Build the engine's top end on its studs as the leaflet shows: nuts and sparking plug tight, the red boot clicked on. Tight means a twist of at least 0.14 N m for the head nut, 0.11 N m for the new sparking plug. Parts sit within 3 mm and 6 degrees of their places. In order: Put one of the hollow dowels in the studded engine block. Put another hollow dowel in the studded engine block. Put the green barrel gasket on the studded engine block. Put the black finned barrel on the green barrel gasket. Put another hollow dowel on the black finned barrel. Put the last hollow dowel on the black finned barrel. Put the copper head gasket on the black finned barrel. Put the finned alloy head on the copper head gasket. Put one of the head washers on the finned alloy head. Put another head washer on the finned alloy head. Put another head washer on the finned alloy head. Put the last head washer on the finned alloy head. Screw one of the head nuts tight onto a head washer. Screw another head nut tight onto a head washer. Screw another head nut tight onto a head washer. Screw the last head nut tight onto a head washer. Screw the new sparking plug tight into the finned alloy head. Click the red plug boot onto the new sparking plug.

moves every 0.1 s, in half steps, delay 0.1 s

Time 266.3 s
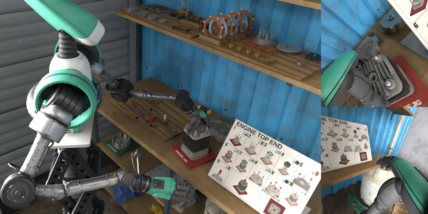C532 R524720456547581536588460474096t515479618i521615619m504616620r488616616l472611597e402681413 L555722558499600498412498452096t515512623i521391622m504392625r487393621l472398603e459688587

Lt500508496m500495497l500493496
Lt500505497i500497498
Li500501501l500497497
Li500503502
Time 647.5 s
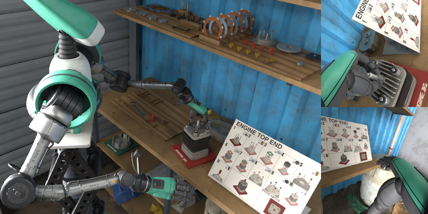C532 R524720456547581536588460474096t515479618i521615619m504616620r488616616l472611597e402681412 L554716559503600500402503517011t518467624i523441625m506440625r490457556l478458551e455684603

L500502503500524500500t496486495i500505498m499508496r500500499
L500502503500528500500t496485495m499509496
L501502502498526501500t497483494i499507498m500510496
L501500502498516501500t497481493m500511495
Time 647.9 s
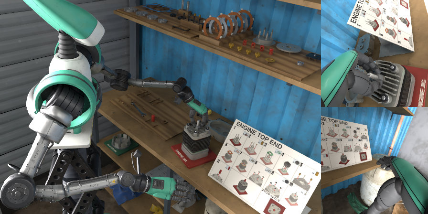C532 R524720456547581536588460474096t515479618i521615619m504616620r488616616l472611597e402681412 L554716559504600499406504533011t518467624i524441625m505440625r490457556l478458551e455682605

Lt497480493i498508498m500512495
hold
hold
Lt498489497i499504499m500506498
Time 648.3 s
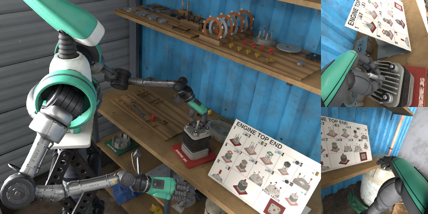C532 R524720456547581536588460474096t515479618i521615619m504616620r488616616l472611597e402681412 L554716559503600499407503537011t517467624i524442625m506440626r490457555l478458551e455682606

Lt501500500i500499500m499500500
Lt500501500m500499500
Lt500501500i500498500m500498500
Lt499501500i500498500m500498500
Lt499503500i500495500m500496500r500500501l500500501
Lt498506500i500492500m500493500r500502505l501501504
Lm500494499l501501504
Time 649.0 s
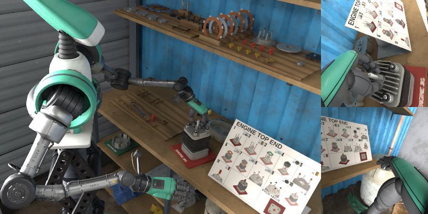C532 R524720456547581536588460474096t515479618i521615619m504616620r488616616l472611597e402681412 L554716559503600499407503537018t518470624i524438625m506436626r490457556l478458551e455682606

hold
Lt499502500r500501505l501501504
Lt499501500r500501505
Ll501501503
